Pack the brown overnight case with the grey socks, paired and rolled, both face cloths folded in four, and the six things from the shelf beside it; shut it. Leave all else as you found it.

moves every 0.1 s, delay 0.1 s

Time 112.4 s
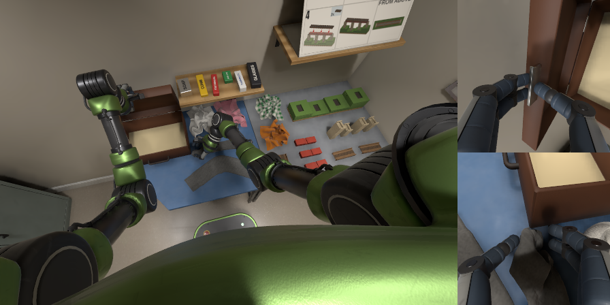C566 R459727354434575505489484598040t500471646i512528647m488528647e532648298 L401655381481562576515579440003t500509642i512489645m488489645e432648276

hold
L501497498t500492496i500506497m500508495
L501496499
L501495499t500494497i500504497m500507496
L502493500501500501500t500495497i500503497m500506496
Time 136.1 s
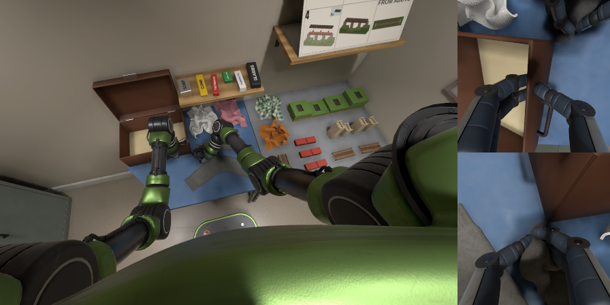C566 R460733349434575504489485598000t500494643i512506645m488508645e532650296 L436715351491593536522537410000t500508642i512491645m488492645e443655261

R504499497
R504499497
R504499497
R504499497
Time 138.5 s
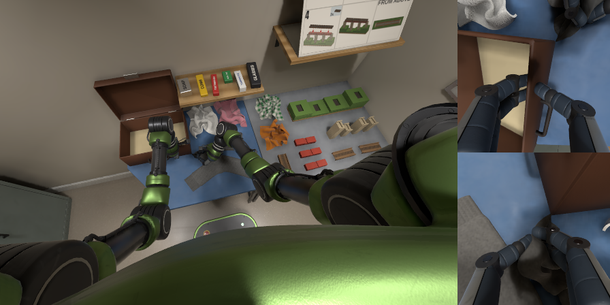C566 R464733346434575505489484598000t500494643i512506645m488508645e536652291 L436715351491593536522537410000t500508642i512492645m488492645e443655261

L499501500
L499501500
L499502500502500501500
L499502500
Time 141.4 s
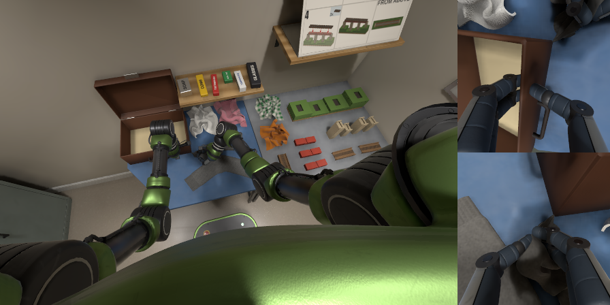C566 R463733347434575506490483598000t500494643i512506645m488508646e535652292 L436719352490591540522541411000t500502638i512488645m488488645e443655260

hold
hold
hold
hold
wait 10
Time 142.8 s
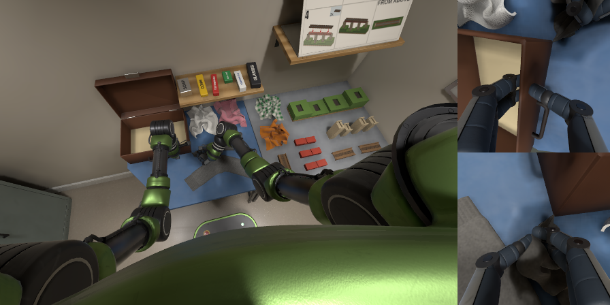C566 R463732347434575506490483598000t500494643i512506645m488508646e536652292 L436719352490591540521541411000t500501637i512488645m488487645e443655260

hold
hold
hold
hold
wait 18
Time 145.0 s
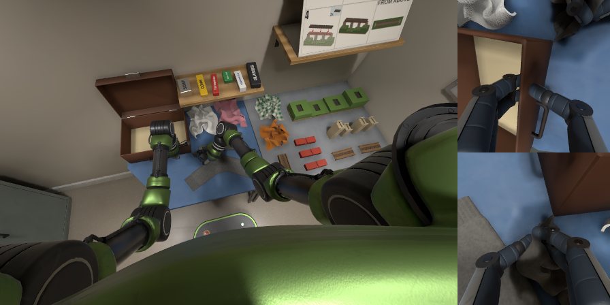C566 R463732347434575506490484598000t500494643i512506645m488508646e536652292 L436719352490591540521541411000t500501637i512488645m488487646e443655260

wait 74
L501511495
L501512495
L501513495
L501514494
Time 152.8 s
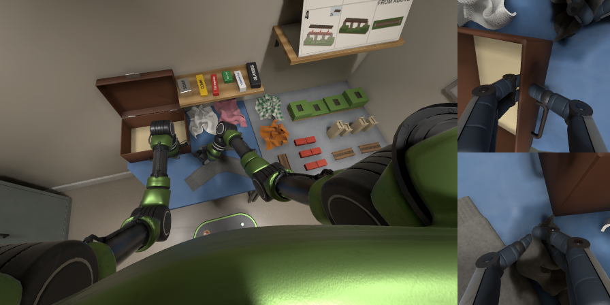C566 R463732347434575506490484598000t500494643i512506645m488508646e536652292 L436719353490591540521541411000t500501637i512488645m488487646e443655260

L501514494
L501515494
L500515494
L500516494
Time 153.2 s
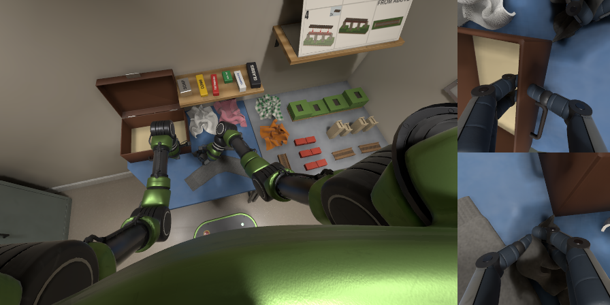C566 R463732347434575506490483598000t500494643i512506645m488508646e535652292 L436720352490591540521541412000t500499636i512487646m488486646e443655260

L500516494
L501517494
hold
L501517494t500493498
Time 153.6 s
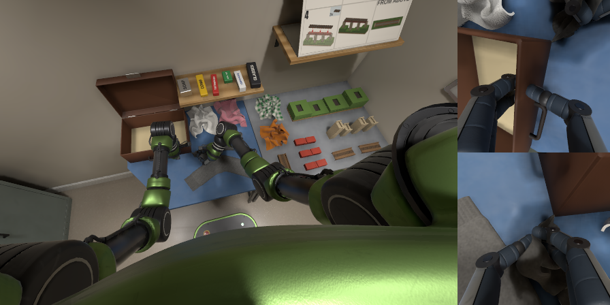C566 R464727347434575506490483598000t500494643i512506645m488508646e536647291 L437715352490591541521542412000t500498635i512486646m488485646e444650259

L500518494
L500518494
L501518494
L501516494
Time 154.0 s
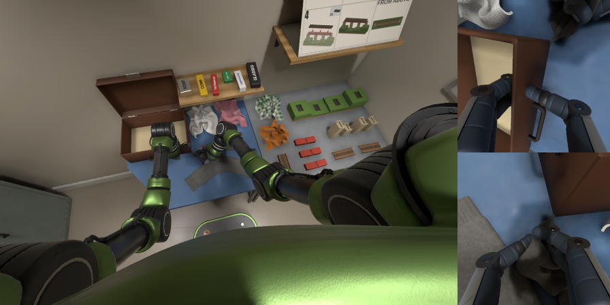C566 R465727347434575506490483598000t500494643i512506645m488508646e536647291 L437716352491591541521542411000t500497635i512485646m488484646e444650259

hold
hold
hold
hold
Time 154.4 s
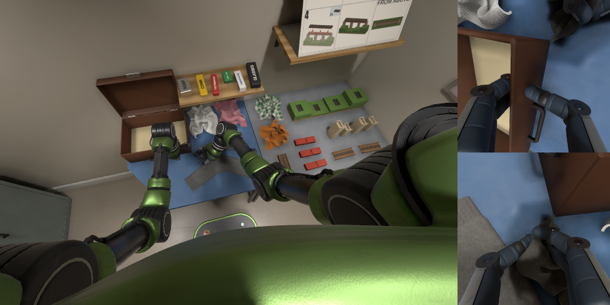C566 R465727347434575506490483598000t500494643i512506645m488508646e536647291 L437716352490591541521542412000t500497634i512485646m488484646e444650259

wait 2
R502500497
R503500497
R504499497
R505499497
R506498497
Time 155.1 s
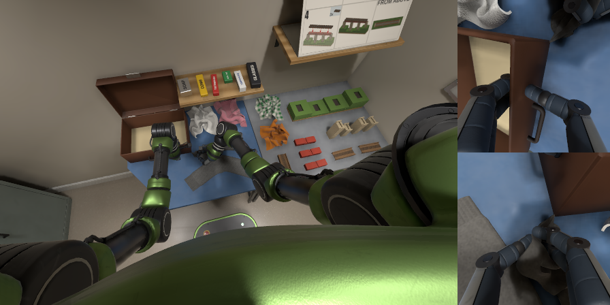C566 R465727347434575506490483598000t500494643i512506645m488508646e537647291 L437716352490591541521542412000t500497634i512485646m488484646e444650259

R506499496
R506499496
R506499496
R507498496
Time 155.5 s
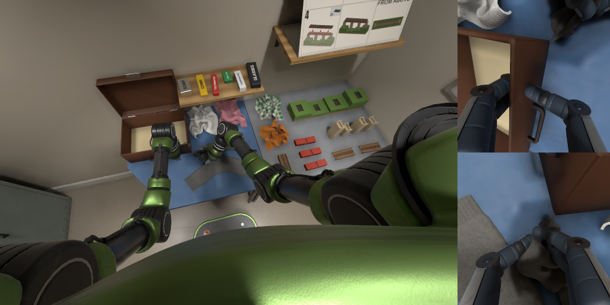C566 R465732347434575506490483598000t500494643i512507645m488509646e536653291 L436722352490591541521542412000t500497634i512485646m488484646e443656259

R508498496
R508498496
R508498495
R509498495
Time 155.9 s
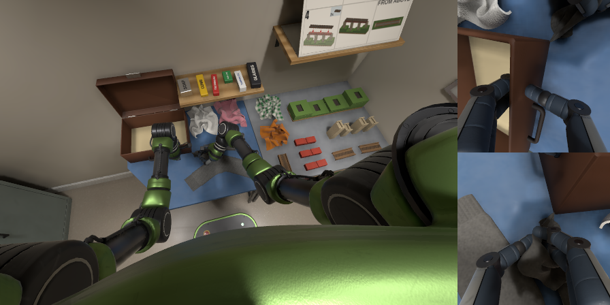C566 R466731347434575506490483598000t500495643i512507645m488509646e537653290 L436722352490591541521542412000t500497635i512485646m488484646e443656259

R509498495
R509498495i500480490m500479489
R509498495499500499500
R510498494
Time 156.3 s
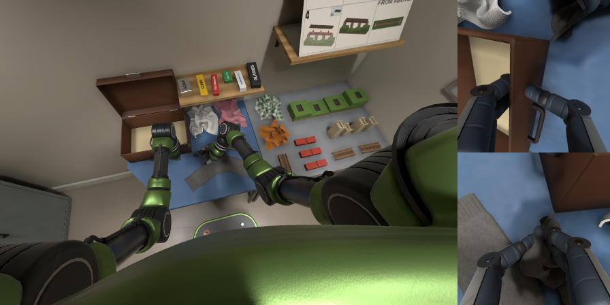C566 R467731346434574506490483598000t500496643i512509646m488509647e538654289 L436722352490591541521542412000t500497635i512485646m488484646e444656259

R510498494
R511498494t500520488i500478489
R511498494m500478488
R511498494t500519488i500477488m500477488
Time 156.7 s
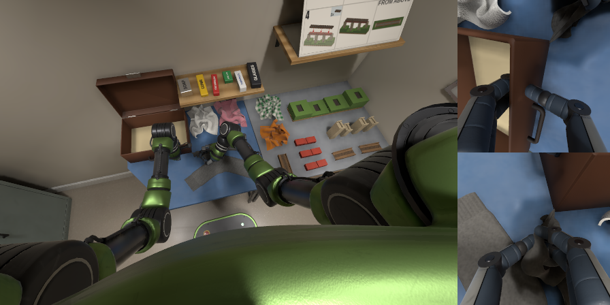C566 R468731346434575506490483598000t500498642i512510647m488510647e539654288 L436722352491591541521542412000t500497635i512485646m488484646e444656259

R512498493
R512498493m500476488
R513498493i500475487
R513497493t500519488m500475487
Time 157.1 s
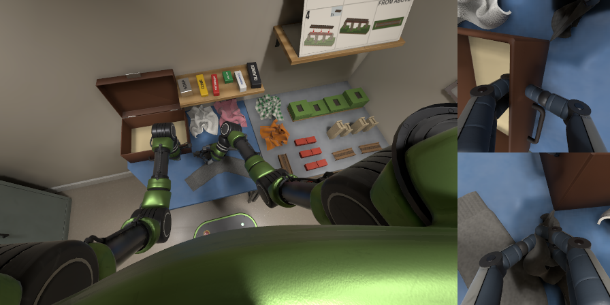C566 R469730346434575506490483598000t500499642i512511648m488511648e540654287 L437722352491591541521542412000t500497635i512485646m488484646e444656259

R513497493
R513497493
R513497493m500474486
R514497493i500473486m500473486
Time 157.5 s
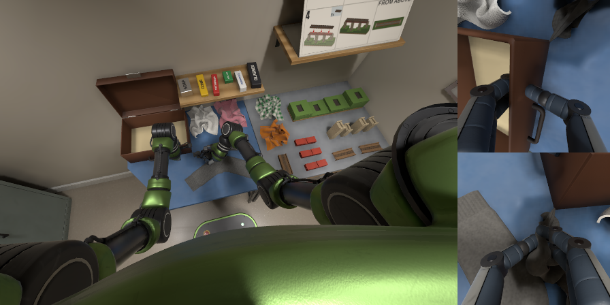C566 R470730345434574506490483598000t500500642i512512648m488512648e541655286 L437722351491591541521542412000t500497635i512485646m488484646e444656258

hold
R514498493t500518488
R513498493
R501499499500500500500 L502499499500500500500
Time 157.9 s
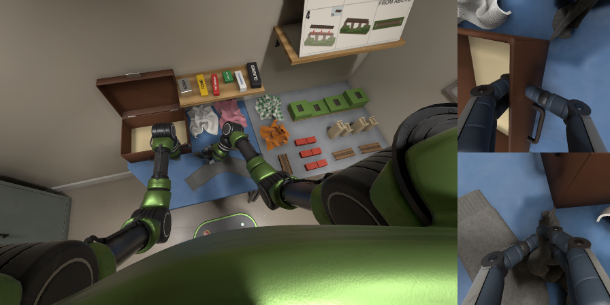C566 R471729345434574506490483598000t500501642i512513649m488512649e541655285 L437722351491591541521542412000t500497635i512485646m488484646e444656258

Ri500471485
hold
hold
hold
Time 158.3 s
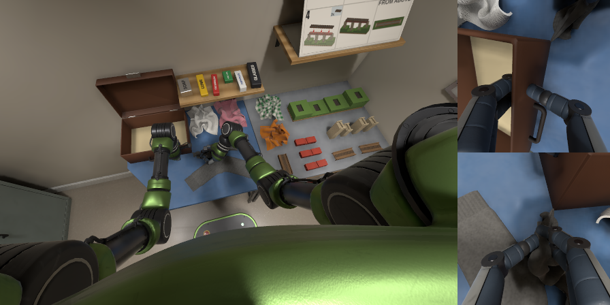C566 R470729345433574506490482598000t500501642i512512649m488512649e541655286 L437721351491591541521542412000t500499636i512486647m488485647e444656258

hold
hold
R506499497
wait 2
R502500498 L501501499
R497501499 L501500500499499500500
